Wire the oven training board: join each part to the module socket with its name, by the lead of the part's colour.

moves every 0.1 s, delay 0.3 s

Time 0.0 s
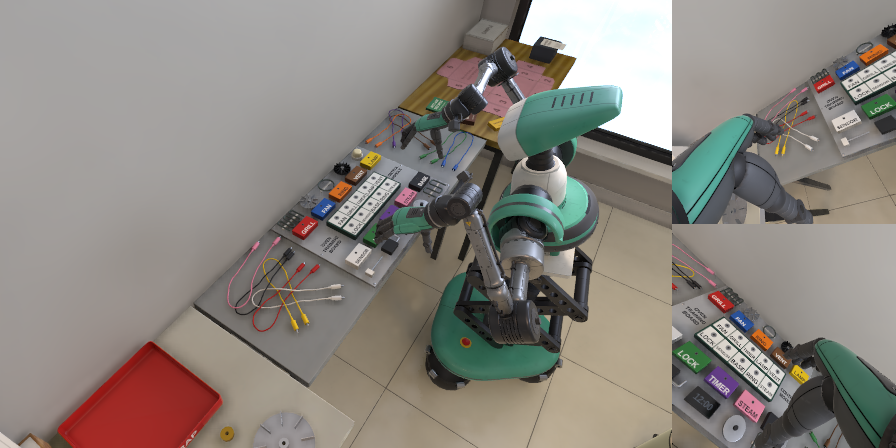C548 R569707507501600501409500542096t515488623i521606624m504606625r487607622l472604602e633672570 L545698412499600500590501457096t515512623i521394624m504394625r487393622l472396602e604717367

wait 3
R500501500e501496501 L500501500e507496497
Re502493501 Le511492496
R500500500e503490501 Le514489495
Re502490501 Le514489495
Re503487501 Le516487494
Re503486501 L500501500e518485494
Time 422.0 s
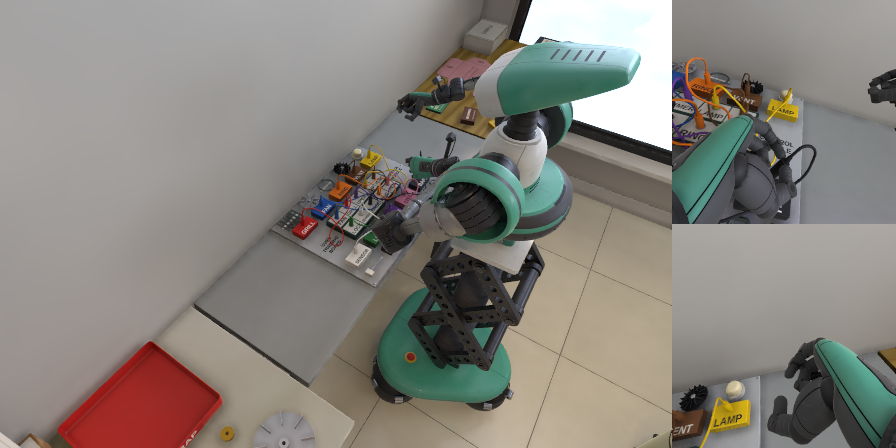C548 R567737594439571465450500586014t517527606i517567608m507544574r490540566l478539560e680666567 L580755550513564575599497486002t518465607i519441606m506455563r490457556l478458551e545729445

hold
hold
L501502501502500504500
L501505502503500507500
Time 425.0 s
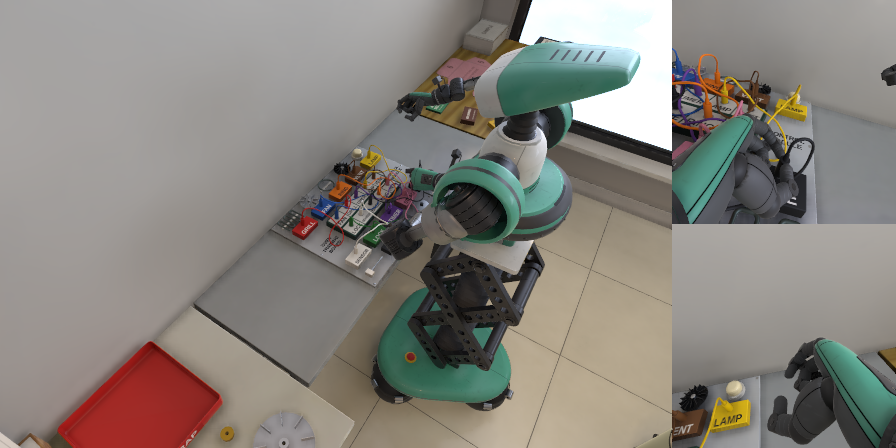C548 R567737594439571465450500586014t517527606i517567608m507544574r490540566l478539560e680666567 L579763548504562579599510488002t520465606i518441607m506455563r490457556l478458551e549732441

L499505499
L499506499
hold
hold
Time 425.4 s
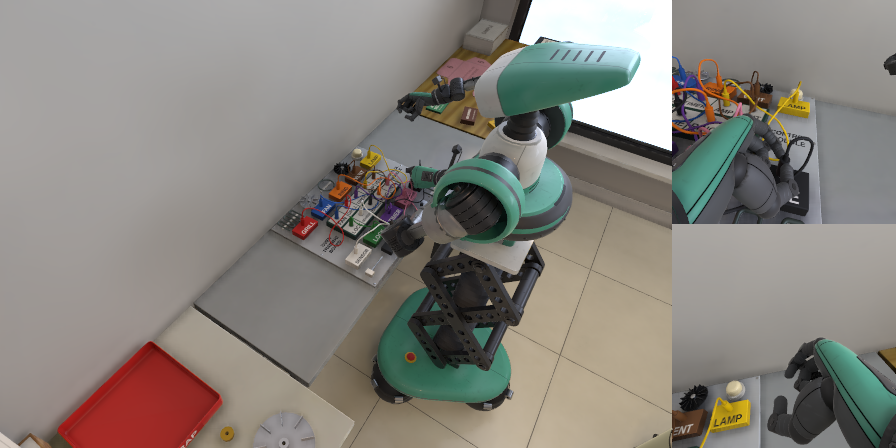C548 R567737594439571465450500586014t517527606i517567608m507544574r490540566l478539560e680666567 L579764547502570572599510488002t520465606i518441607m506455563r490457556l478458551e550732443

L499505500
hold
hold
hold
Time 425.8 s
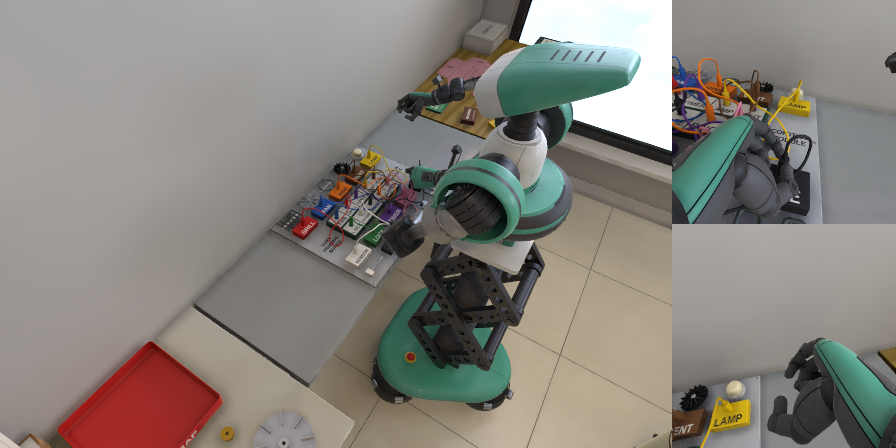C548 R567737594439571465450500586014t517527606i517567608m507544574r490540566l478539560e680666567 L579764547502570572599510488002t520465606i518441607m506455563r490457556l478458551e550732443

L500502499t499490495i502509496m500500501r500500501
L500501499498500500500t498496497i501504498m500501505r500501502l501501503
L499501500492499500500t498502499i500498500m500501509r500501505l501502507
L499501502485499499500t497504501i499496501m500499507r500502505l500502505
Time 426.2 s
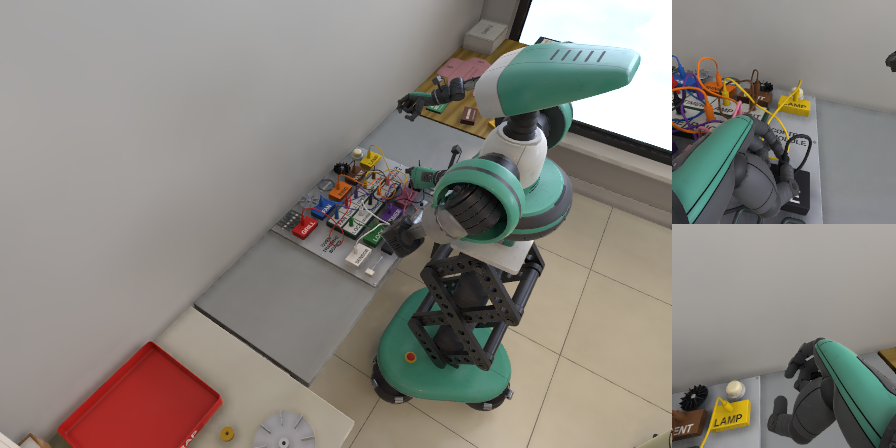C548 R567737594439571465450500586014t517527606i517567608m507544574r490540566l478539560e680666567 L579764547502570572599510488002t520465606i518441607m506455563r490457556l478458551e550732443

L499501503482499499500t497504501m500500506
L500498503481499499500t498503501r500500502l500500503
L500493503481499499500t500501500r500500502
L500489502481500499500r500500502l501500503
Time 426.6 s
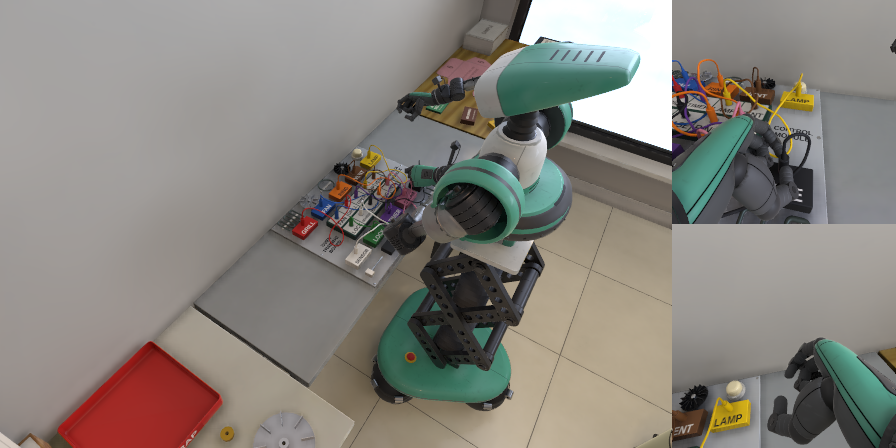C548 R567737594439571465450500586014t517527606i517567608m507544574r490540566l478539560e680666567 L579765547502581559599507487007t518468607i518437608m507456572r490459562l478461557e553731447

L500485502481500498500r500500502e506485525
L500484502482499499500r500500502l501500500e502480527
L500488502485499499500e500481523
L500495500490500499500r500501501e500486515
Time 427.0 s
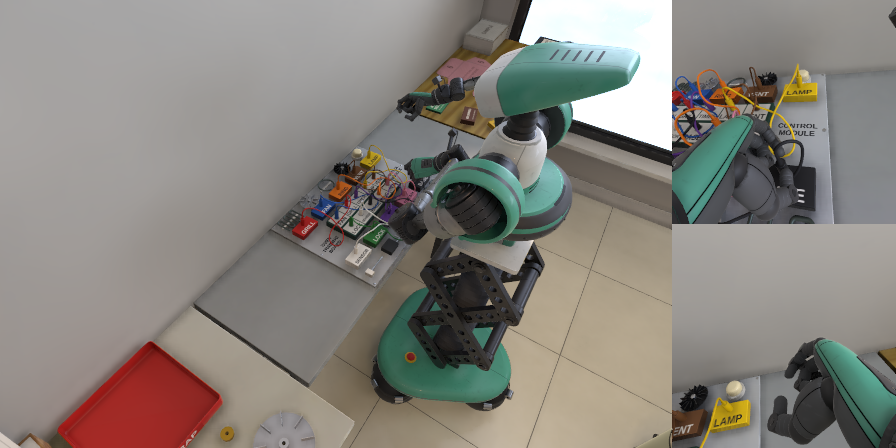C548 R567737594439571465450500586014t517527606i517567608m507544574r490540566l478539560e680666567 L579762547502593536599503487008t517469607i518437608m507456574r490459564l479461560e556727455

L500499499495500499500
L500500499498500500500
hold
L500500500
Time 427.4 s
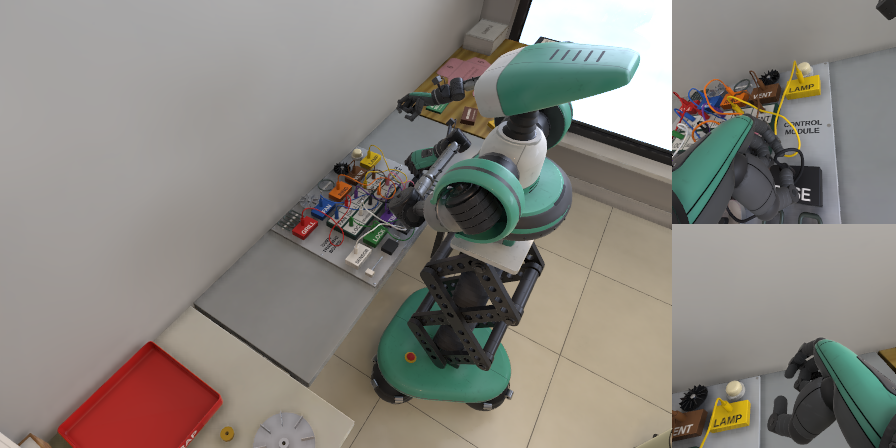C548 R567737595439571464450500586014t517527606i517567608m507544574r490540566l478539560e680666567 L579759547503598521599500487008t517469607i518437608m507456574r490459566l479461560e556722462

hold
L500499500498500500500t500499499i500501499
L500498499494500501500t501495498i501505498m500500499r500500499l500500499e498490509
L500498499493500501500t500499499i500501499m500500501r499500500l500501500e493483514
Lt500496499i500504499m500500499r500500499l500500499e487478514
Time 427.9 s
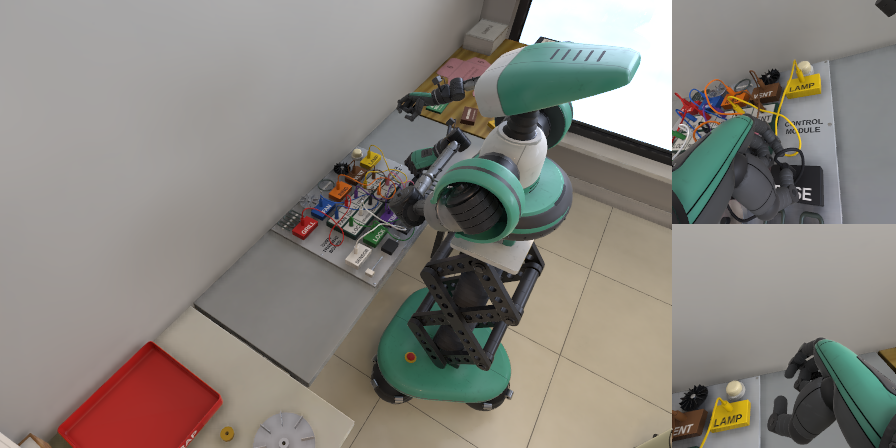C548 R567737594439571464450500586014t517527606i517567608m507544574r490540566l478539560e680666567 L579759547503598520599500487008t517469607i518437608m507456574r490460566l479461560e557721462

Lt500501501i500500501m500500501r500500501l500500501e485477511
Lt500499500i500502500m499500500r501500500l500499500e485474511
Lt501495498i501506498m500500498r500499498l500500498e486473511
L499500499498500500500t500497501i500503501m500500501r500500501l501500500e491476511
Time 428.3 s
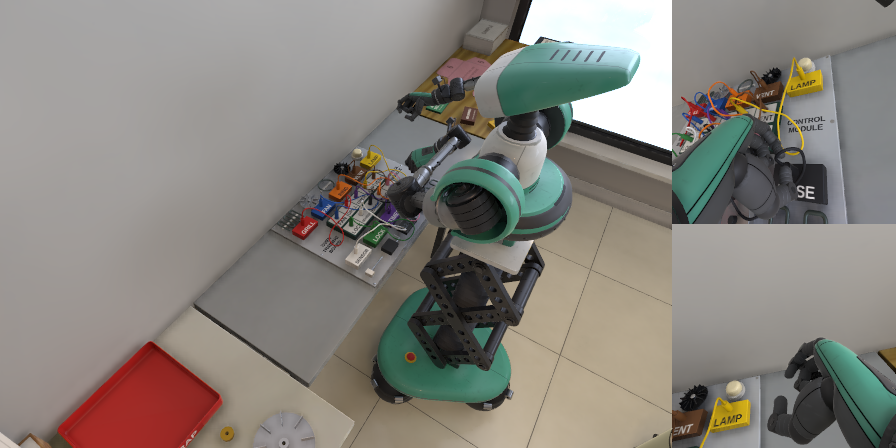C548 R567737594439571465450500586014t517527606i517567608m507544574r490540566l478539560e681666567 L579759546501599513599500487002t518466605i518440607m507456573r490460565l479461559e553714468

L500501500495500500500t500500501i500501500m500500501r500500501e500485510
L500502501493500500500t499503501i499499501l500500501
L500504501495500500500t499501500i500501500
L500504500t500496498i501505498m500500498r500500498l500500498
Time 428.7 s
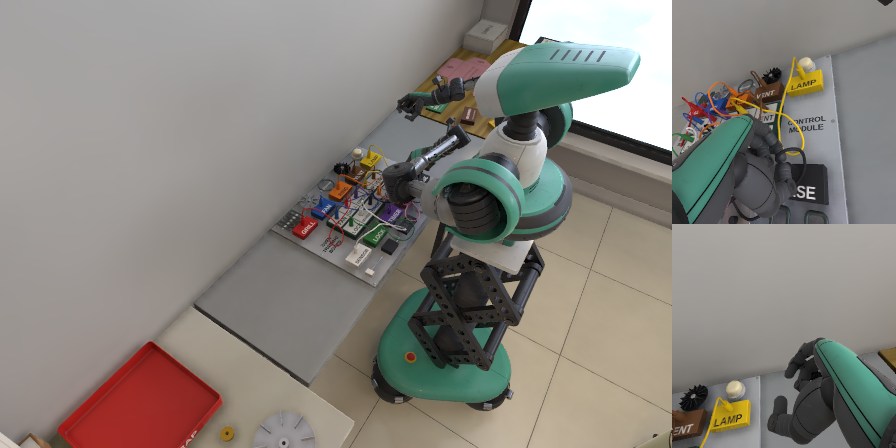C548 R567737594439571465450500586014t517527606i517567608m507544574r490540566l478539560e680666567 L579759546501599511599500487000t518463606i519443607m506457574r490460566l479461559e550705472

L501505499t500500501i500500501m500500501r499500500l500501500
L501506499t500500501m500500501r500500501l500500501
L501511499i499498501
L500516499t500500501i499498501
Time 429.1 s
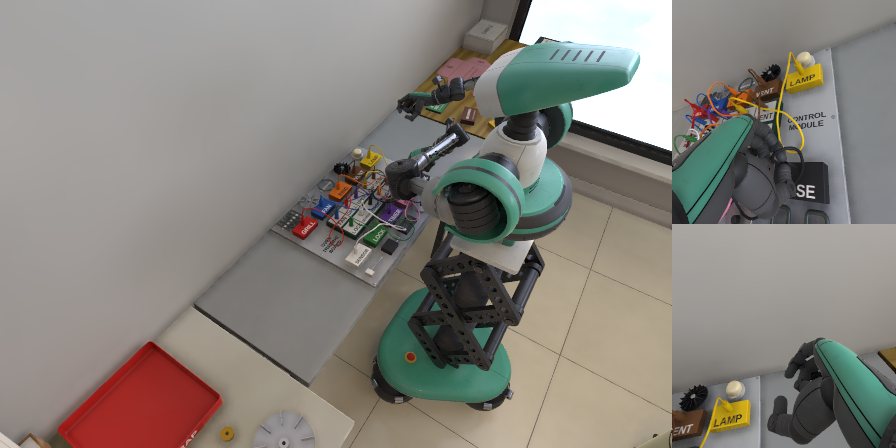C548 R567737594439571464450500586014t517527606i517567608m507544574r490540566l478539560e680666567 L579761546501600506599500487000t517463605i519445607m506457573r490460565l479461558e551704473

L500521499t500500502
L500520500t500501501i500500501
L499520499t500498501i500504501m500500498r500500498l500500498
Lt501494500i501507500m500500497r500500497l501500497
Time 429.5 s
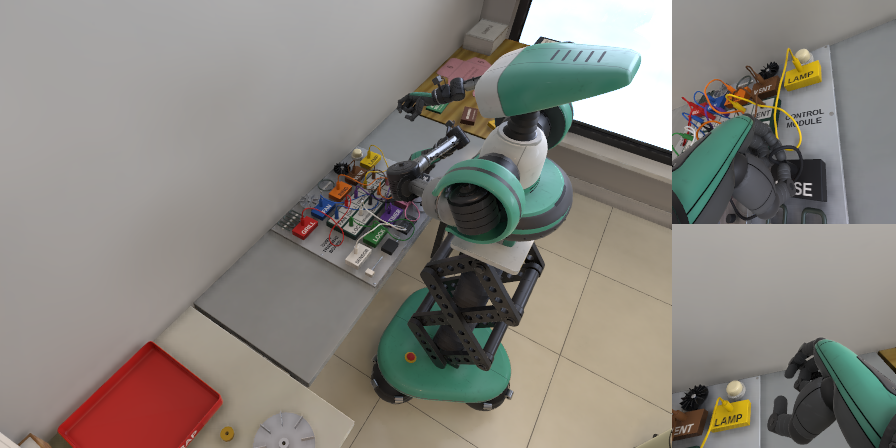C548 R567737594439571465450500586014t517527606i517567608m507544574r490540566l478539560e680666567 L579763546501600507599500487000t517463604i519443605m506457574r490460566l479461560e552706473

Lt501491499i501509499m500500497
R499501503 Lm500500497r500500497l501499497
Lm500500497r500500497
L499517499t501493499i501508499l500500498
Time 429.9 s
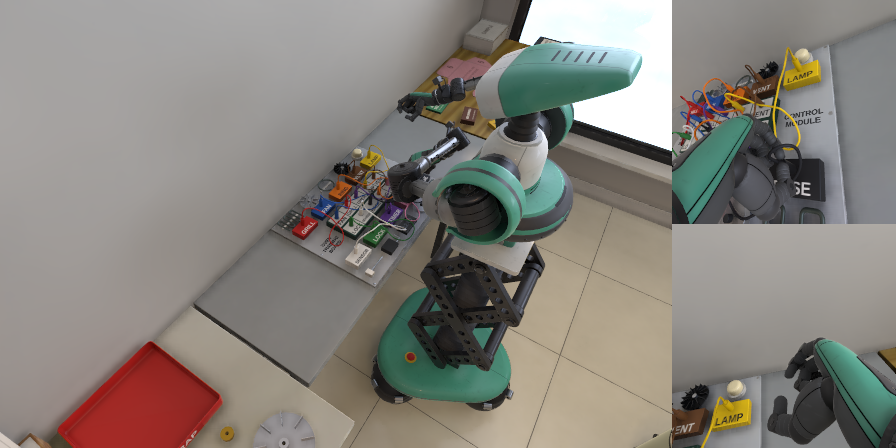C548 R567737594439571465450500586014t517527606i517567608m507544574r490540566l478539560e680666567 L580764546501600508599500487000t518463602i519442604m506457571r491460564l479461557e553706473

L499511499t500497500i500504500m500500501r500500501l500501500e504510496
L499502499t500501500i500501500l500500502e504512494
L499499497i500499500r500500502l500500502e502512493
L499497494i500499500e499509494
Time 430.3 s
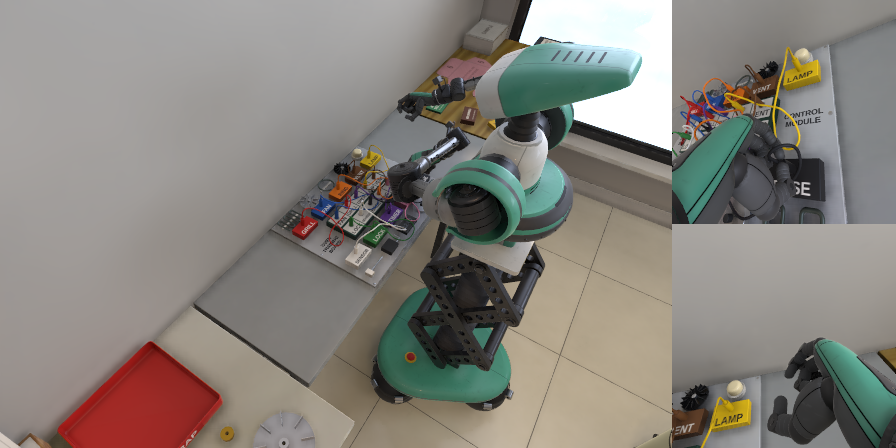C548 R567737594439571465450500586014t517527606i517567608m507544574r490540566l478539560e680666567 L580764546501600508599500487000t518463602i519442604m506457569r491460561l479460555e553706473

L498490491t500501500e495504494
L498483488t500503501i500497500e491500495
L497473484t500507502i499494502m500500502r500500501l500500501e484497493
L494465478500501498500t500507504i499494503r500500502e475491492
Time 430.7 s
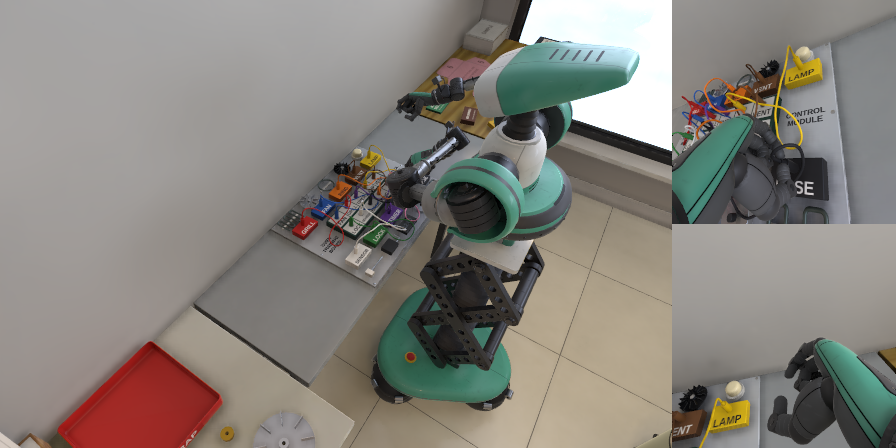C548 R567737595439571464450500586014t517527606i517567608m507544574r490540566l478539560e680666567 L579762544501600506599500487000t518464602i519442604m506457570r491460563l479460557e552711470

L487460472502503493500t500505503i499495503m500500503l500500502e460484483
L480461468503505488500t500503502r499500502e447476472
L472470466504507484500i499498501e445482459
L467480467504508483500e451492447
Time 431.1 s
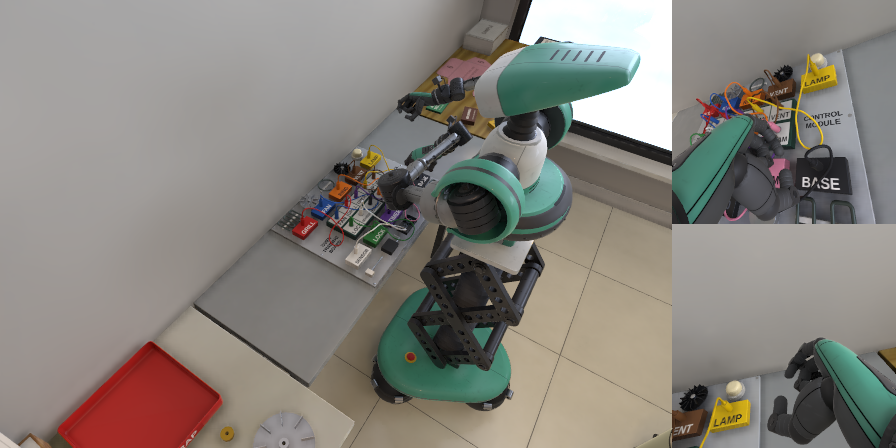C548 R567737595439571464450500586014t517527606i517567608m507544574r490540566l478539560e680666567 L577752538503600507599498486010t518471605i518436606m506457572r491460565l479461558e547709467

L461488466504507483500e458501436
L457490465504506485500e465500429
L454492464503506487500
L453492463503505489500
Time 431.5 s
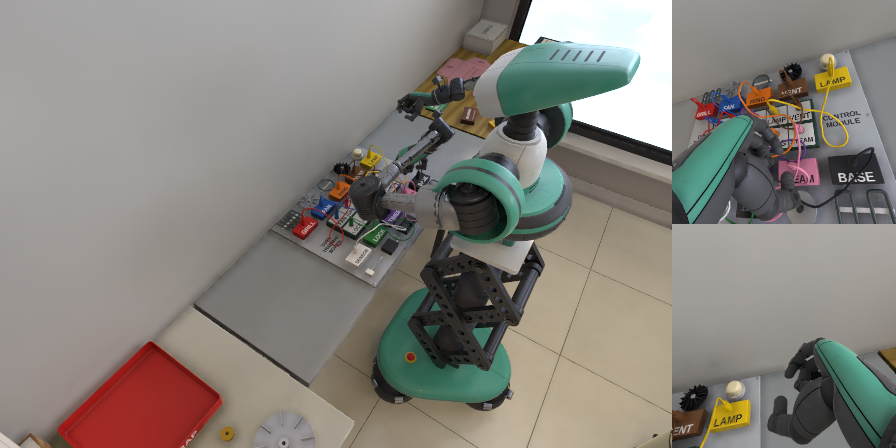C548 R567737594439571464450500586014t517527606i517567608m507544574r490540566l478539560e680666567 L565740523527595512594476475013t518473606i517433608m506457574r490460566l478461559e522703446

L454494463502504490500
L454494463502503491500
L453494464502502493500
L453494464502501494500e502481443
